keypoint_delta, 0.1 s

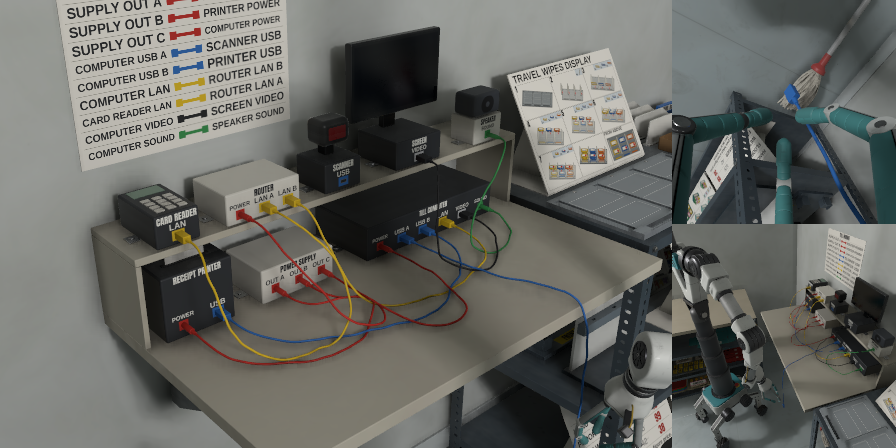R 489 1037 1237, -14 91 39, -63 -38 68, 27, tips 0 -20 200, 17 10 199, -18 10 200. Base. Camera 1621, 0 42 91, 100 1 0

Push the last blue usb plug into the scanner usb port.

R483520517503502496498499503t500500500i500500500m500500499 B500500500
